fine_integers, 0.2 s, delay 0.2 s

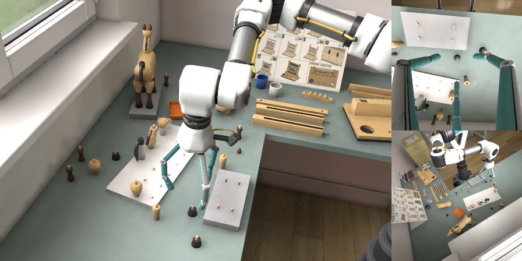R 518 34 824, -1 0 -100, 44 90 -1, 95, tips 0 -53 200, 47 27 200, -47 27 200. Base. Camera 366 727 1535, 17 -78 -60, -97 -25 5
51770,3435,82406,-7051,-30572,71,9476,0,-5316,19975,4680,2709,19975,-4685,2708,19974,0,0,0

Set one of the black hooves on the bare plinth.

51695,3658,78545,-8098,-30336,16,6018,0,-3358,19978,3017,1745,19976,-3019,1745,19976,-1,9,-1
